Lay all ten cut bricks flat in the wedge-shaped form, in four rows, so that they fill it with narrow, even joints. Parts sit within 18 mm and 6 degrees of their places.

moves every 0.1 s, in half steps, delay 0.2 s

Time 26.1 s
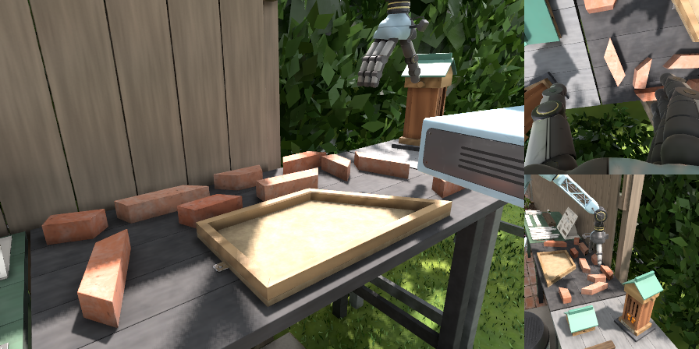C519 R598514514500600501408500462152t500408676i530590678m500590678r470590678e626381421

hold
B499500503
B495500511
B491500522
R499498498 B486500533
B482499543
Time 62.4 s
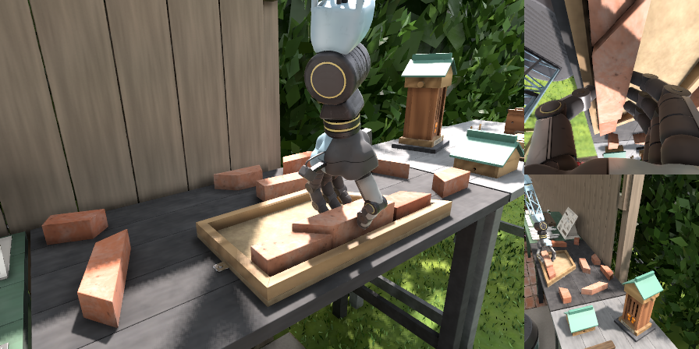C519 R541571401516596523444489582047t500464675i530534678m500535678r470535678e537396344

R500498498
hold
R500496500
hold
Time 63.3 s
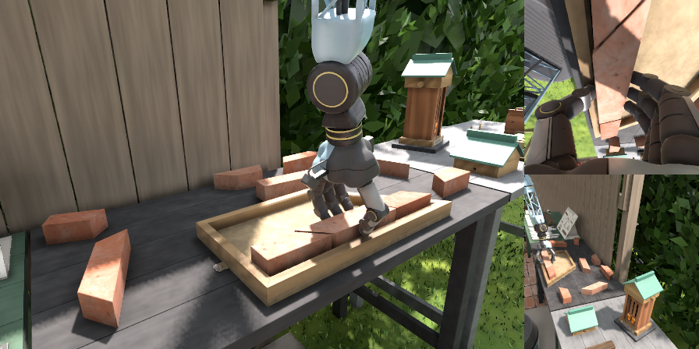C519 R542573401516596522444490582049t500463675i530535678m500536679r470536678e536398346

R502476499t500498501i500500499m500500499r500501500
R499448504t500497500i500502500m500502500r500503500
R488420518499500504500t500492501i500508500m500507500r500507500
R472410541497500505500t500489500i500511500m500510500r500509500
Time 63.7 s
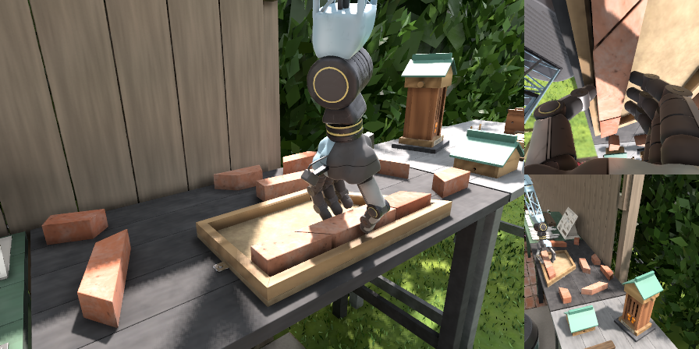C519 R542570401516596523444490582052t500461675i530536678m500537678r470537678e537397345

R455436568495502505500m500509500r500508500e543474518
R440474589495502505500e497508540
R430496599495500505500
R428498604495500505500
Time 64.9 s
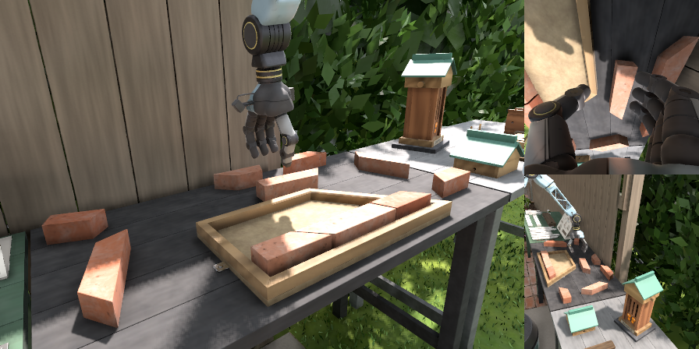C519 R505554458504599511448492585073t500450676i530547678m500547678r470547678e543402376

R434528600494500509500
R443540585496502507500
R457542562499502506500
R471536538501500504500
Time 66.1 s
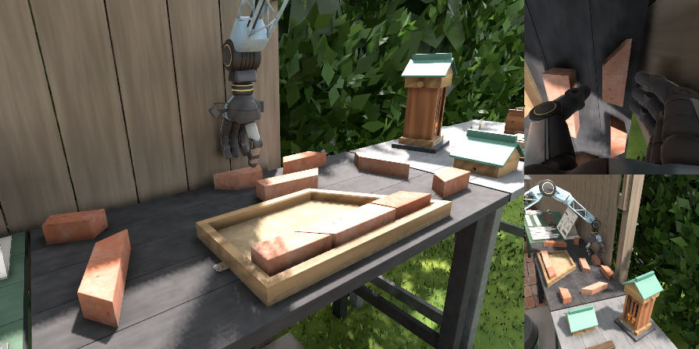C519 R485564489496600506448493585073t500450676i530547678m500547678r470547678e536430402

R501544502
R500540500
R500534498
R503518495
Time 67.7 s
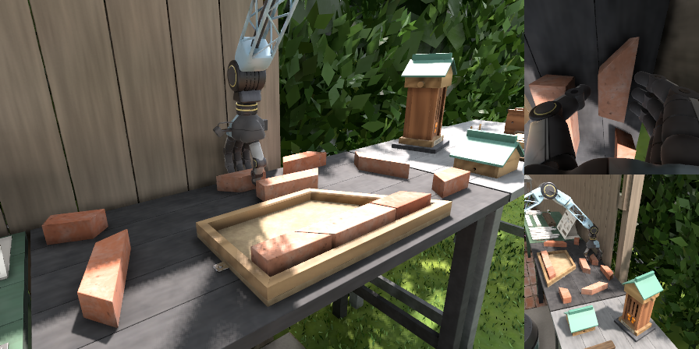C519 R487577486496600507449492585072t500451676i530546678m500546678r470546678e535434404

hold
hold
R500498502497500497500t500503499i500496500m500496500r500496500
R499496504495500497500t500505499i500495500m500495500r500495500
R500496502495502497500t500505500i500495500
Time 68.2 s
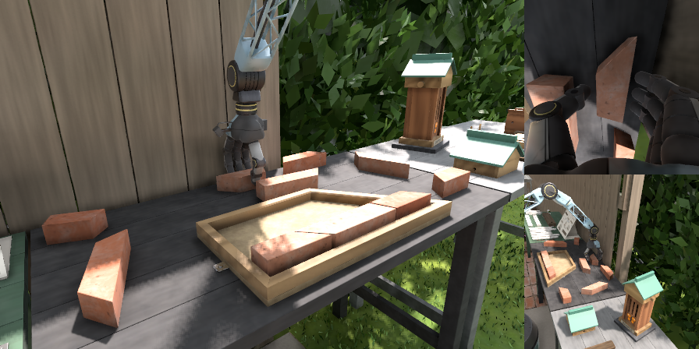C519 R486577487496600507448492585073t500451676i530547678m500547678r470547678e535434405

R502496500495502497500t500505500i500495500m500495500r500495500
R502500499495500497500t500505500i500495500m500495500r500495500
R500502500497500497500t500505500i500495500m500495500
R500502500t500505500i500495500m500495500r500495500
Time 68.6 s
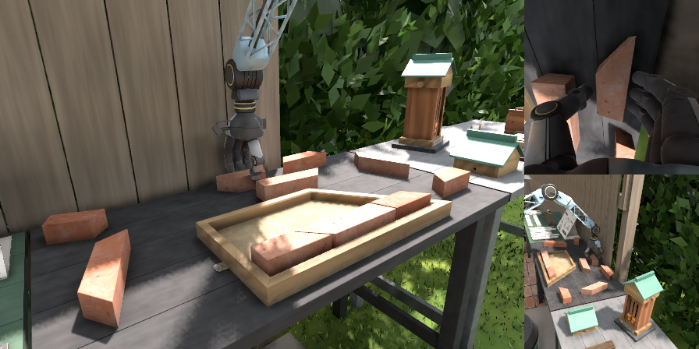C519 R487576487498600502449497586063t500455676i530542678m500542678r470543678e534436406

Rt500505500i500495500m500495500r500496500
Rt500505500i500495500m500495500r500496500
Rt500505500i500500499m500501500r500496500
Rt500501500i500499500m500499500r500500501
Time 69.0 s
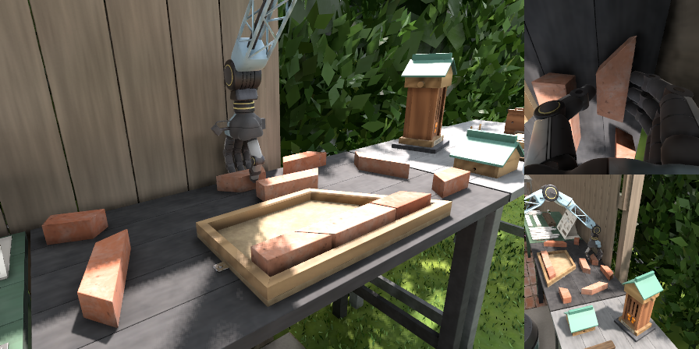C519 R487576487499600501449499586053t500460676i530537678m500537678r470537678e534437406

Rt500512497i500493498m500493498r500495499
Rt500523493i500486497m500486497r500488497
Rt500531489i500481496m500482496r500482496
R500494500
R500474500t500531489i500481496m500482496r500483496
R500444498500498500500
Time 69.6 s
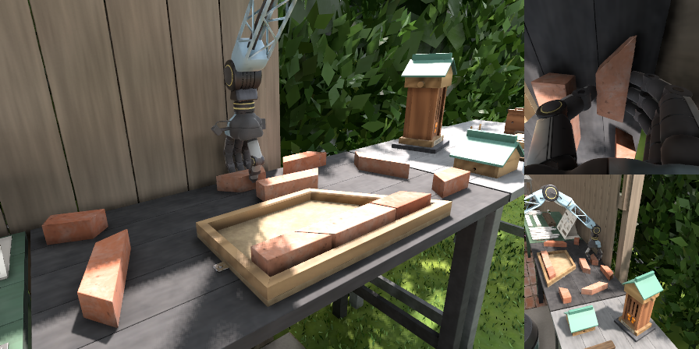C519 R487576487499600501449499586048t500464675i530535678m500535678r470535678e534437406

R503410495500488500500
R507390487501476502500
R514408475503454505500
R522438458505434505500
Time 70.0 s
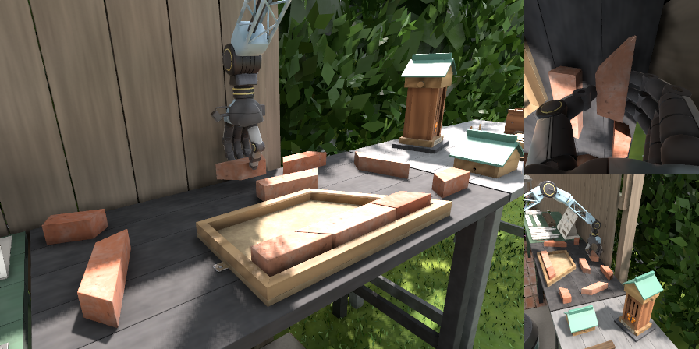C519 R487564486499600501444499583047t500464675i530535678m500535678r470535678e536431404

R527470445505424505500
R531482439503422507500
R533490438501424506500
R533492438500424508500
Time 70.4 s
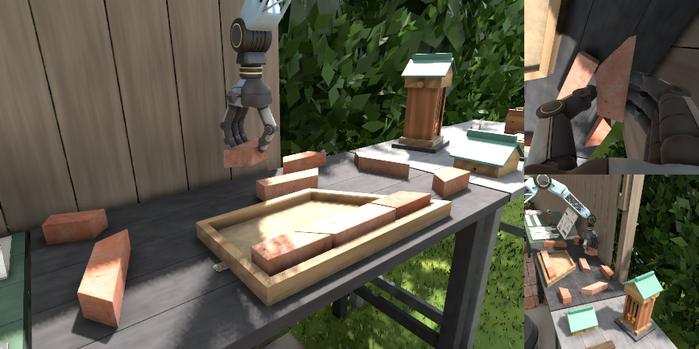C519 R491553476494600503412493546047t500464675i530535678m500535678r470535678e547415399

R533494438500424508500
R535492438498424508500
R533492438496424507500
R533494440494424507500
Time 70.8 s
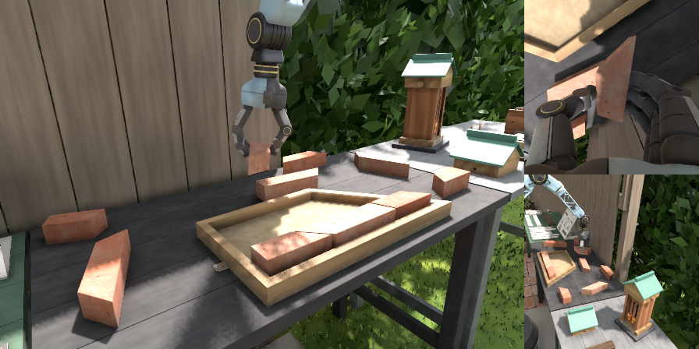C519 R498552463488599500401488491047t500464675i530535678m500535678r470535678e562405400

R533494440494424507500
R533494440492424506500
R533492440490422506500
R530494441490422506500
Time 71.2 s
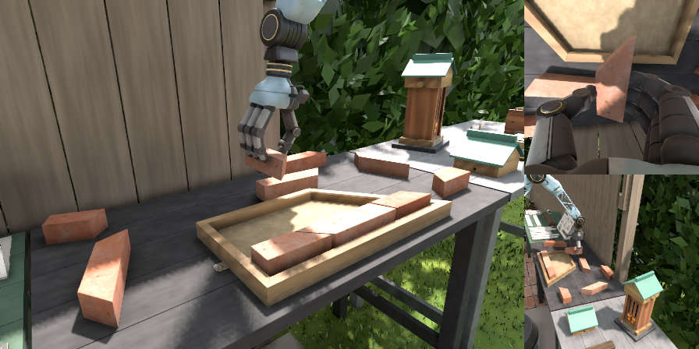C519 R505551449486598490423483439047t500464675i530535678m500535678r470535678e575401403

R531496439491424504500
R531494439491424502500
R529494439490424500500
R529498439490424500500
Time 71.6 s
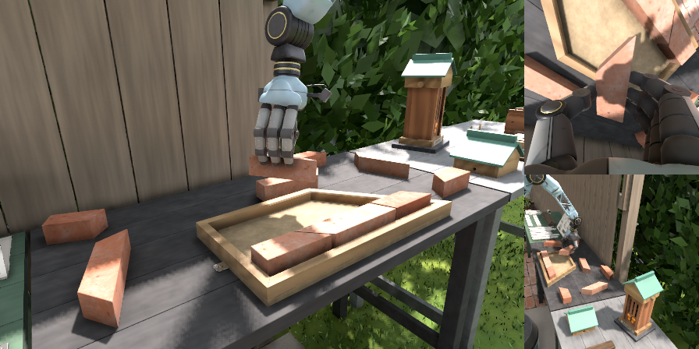C519 R511551435492597478470477408047t500464675i530535678m500535678r470535678e584400407

R529504439490424500500
R529506439490426498500
R525512444493434496500e479510503
R520516451493444496500e475508500
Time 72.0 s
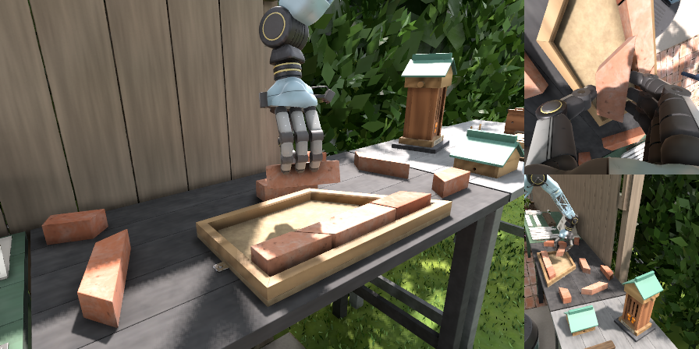C519 R517551422507596472525471408047t500464675i530535678m500535678r470535678e586401409

R518516459497468497500e484506500
R517516469499490498500e492502498
R510508482
hold
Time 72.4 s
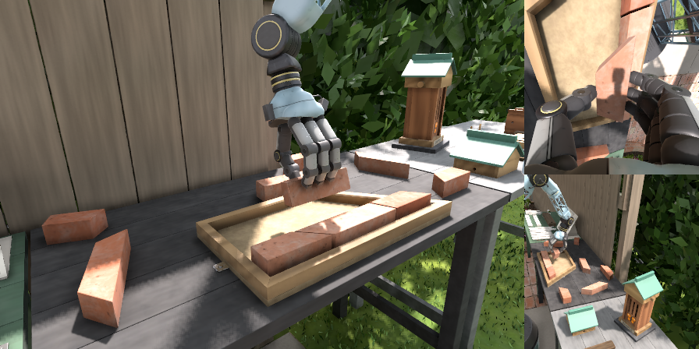C519 R522555412518594473553467422047t500464675i530535678m500535678r470535678e583403409

hold
hold
hold
R496504501499502498500
R491512502
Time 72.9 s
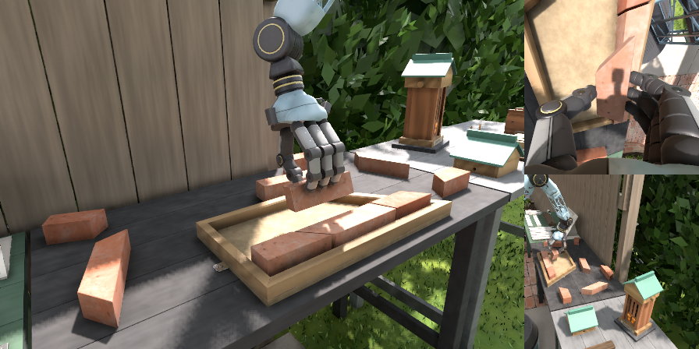C519 R522556410519594472553467422047t500464675i530535678m500535678r470535678e582403409

R491526502499500498500
R498536501
R500542500
R500540498
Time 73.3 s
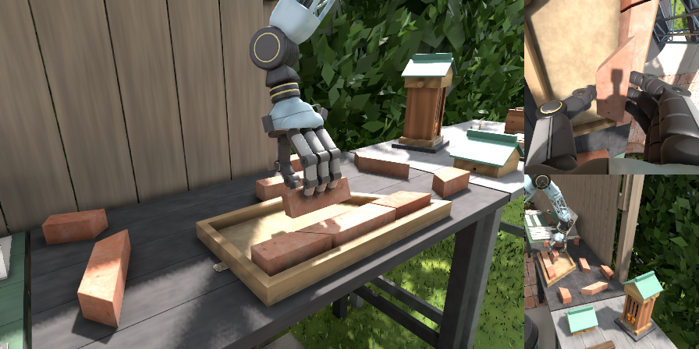C519 R521561410520594471552465422047t500464675i530535678m500535678r470535678e580406412

R501532496
R503524497
R502514499
R500508500
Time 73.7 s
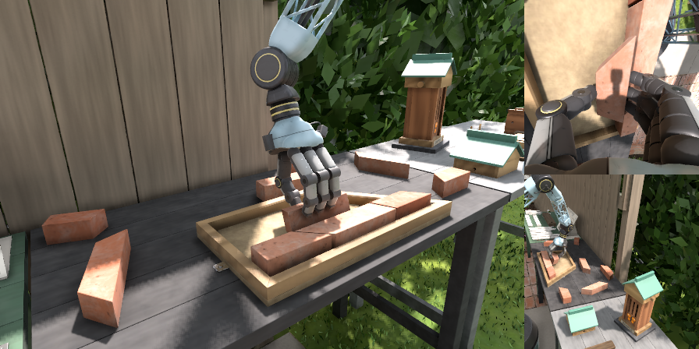C519 R521570410520594471552465422047t500464675i530535678m500535678r470535678e576412416

hold
hold
hold
hold
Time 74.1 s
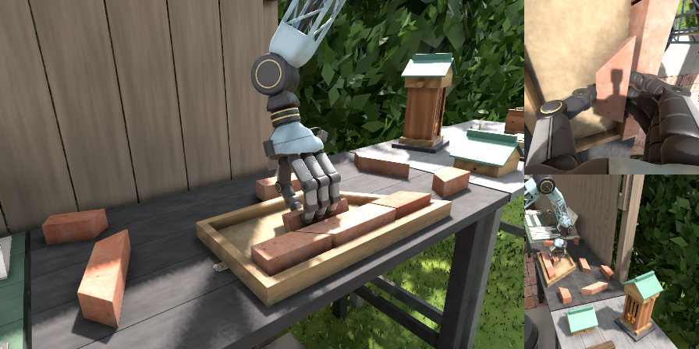C519 R521572410520594471552465422047t500464675i530535678m500535678r470535678e575413417

hold
R502500500t500516496i500491498m500491498r500491498
R502502499t500501500i500499500m500499500r500499500
R503500497t500499500i500501500m500501500r500501500
R503498495
R506496491t500499500i500501500m500501500r500501500
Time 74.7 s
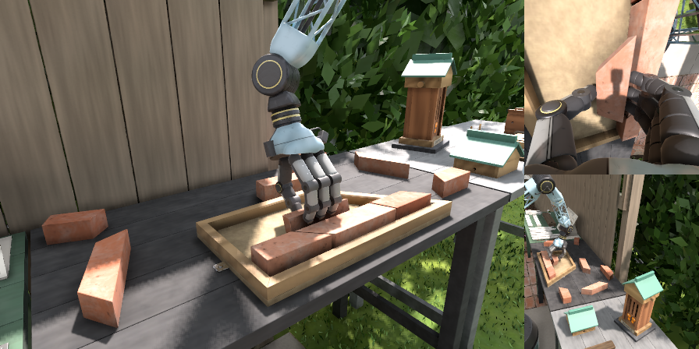C519 R522572410520594471552465422050t500463676i530536678m500536678r470536678e575413417

R509496486
R512496484t500495500i500505500m500504500r500505500
R512498484t500491500i500508500m500508500r500509500
R512498484t500489500i500510500m500510500r500510500
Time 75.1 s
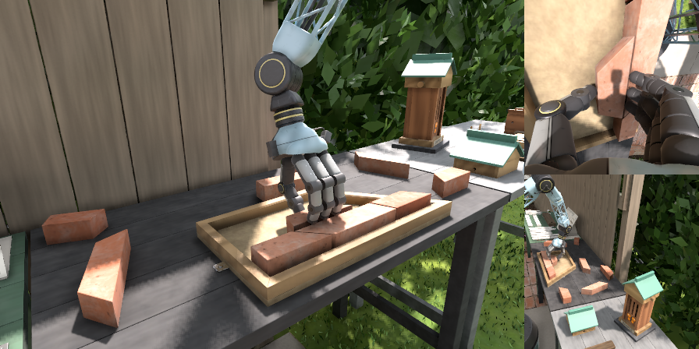C519 R523572407520594472552465422053t500462676i530538679m500538678r470538678e575412416

R509494488t500490500m500507500r500507500
R503474495t500493500
R496452499500500500500t500496500r500501500
R469430503501504502500t500499500
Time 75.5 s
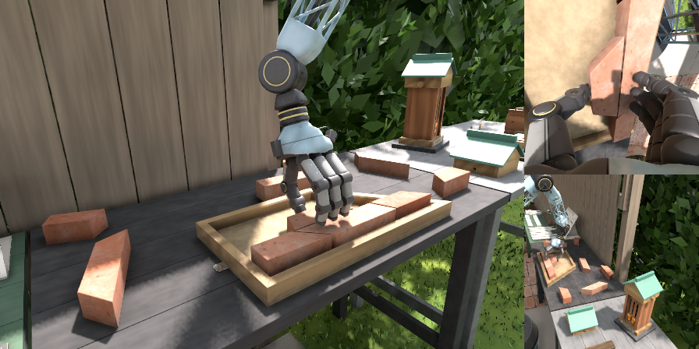C519 R525570405520594472552465422073t500450676i530547679m500547678r470547678e576410414

R437424504505506503500t500501500
R404448508507508504500t500502500
R381480507507510504500
R371496509507510506500t500502500
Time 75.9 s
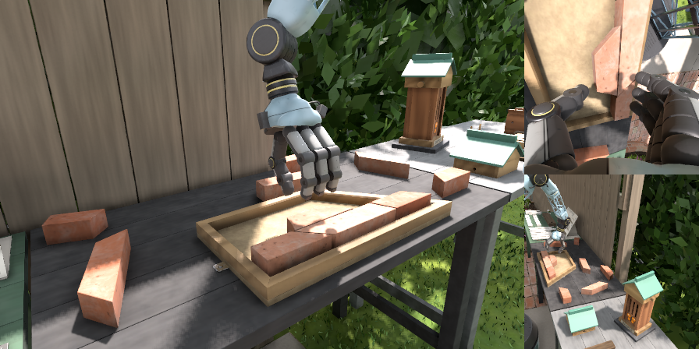C519 R516556406517595474550469419075t500448676i530548679m500547678r470547678e579403408

R371498509509510506500
R371496509509510506500
R369500508509510506500
R370500511509510506500
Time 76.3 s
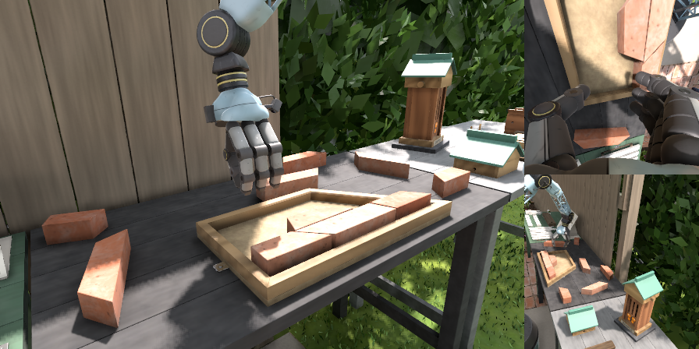C519 R489554409512597478545475414074t500450676i530548679m500547678r470547678e566408407

R371498509511510507500
R371498509511510507500
R371498509511510507500
R370498511511510507500
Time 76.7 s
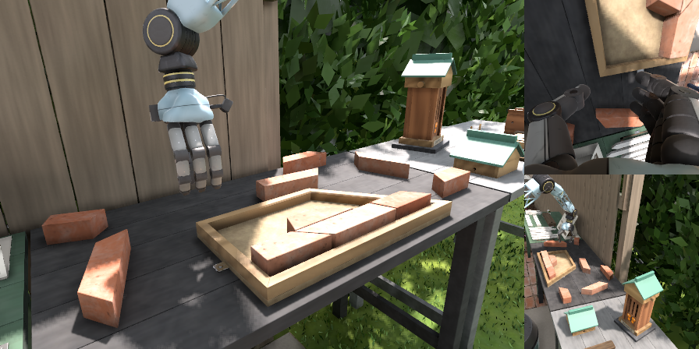C519 R461554411508598483539482410074t500450676i530548679m500547678r470547678e550418405

R369498508511510507500
R369500508511510505500
R373502509511510505500
R383510508511510505500
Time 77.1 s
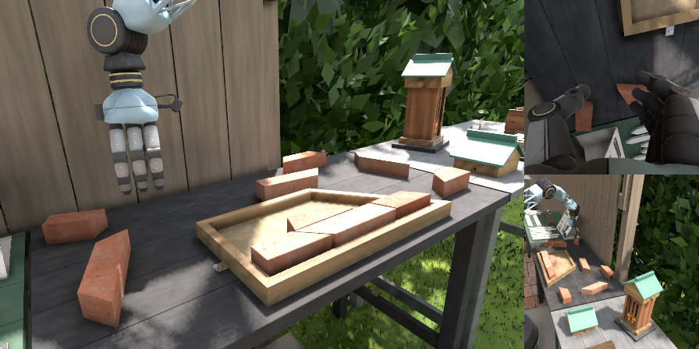C519 R433553415504599490532489406074t500450676i530548679m500547678r470547678e533430400

R395516508509508504500
R408524507509506506500
R422532507509506506500
R433536505507506504500
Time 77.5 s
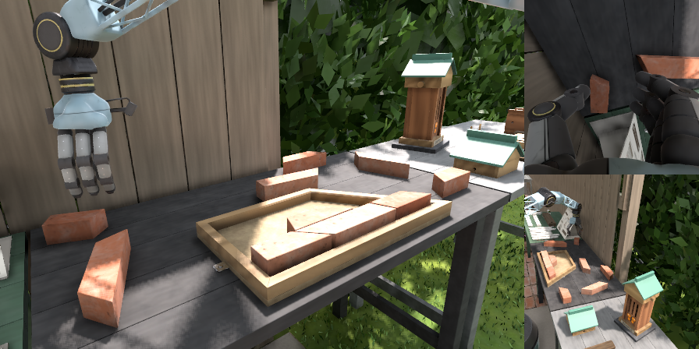C519 R409555417502600495526495404074t500450676i530548679m500547678r470547678e516450392

R446536504
R460534505
R478520505
R491508502
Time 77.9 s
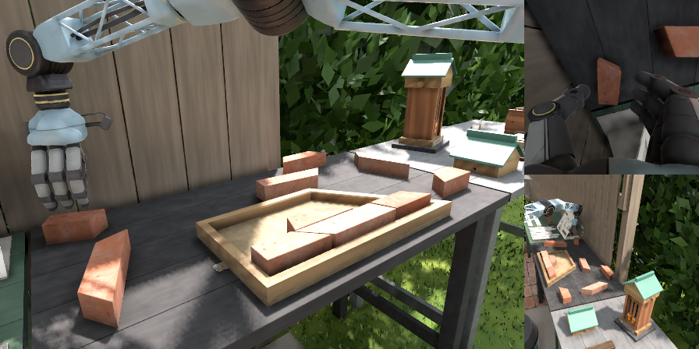C519 R396562418501600499523499403074t500450676i530548679m500547678r470547678e505472384

hold
R500500500
hold
hold
